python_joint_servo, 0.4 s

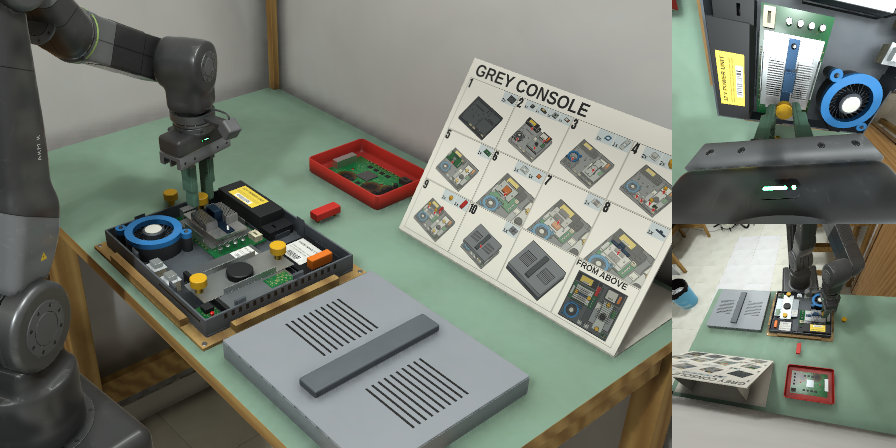R joints -24 21 98 0 62 107, 452 100 56, 0 0 -100, -99 -11 0, 23. Torso joints 300. Base. Camera -286 -892 734, 63 58 -52, 68 -73 0
arm.servo_j([-0.413, 0.359, 1.704, -0.001, 1.078, 1.873])
arm.gripper.move(0.023)
torso.move(0.300)
base.move(0.000, 0.000, 0.000)

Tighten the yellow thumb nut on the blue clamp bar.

arm.servo_j([-0.412, 0.360, 1.704, 0.000, 1.078, 2.683])
arm.gripper.move(0.000)
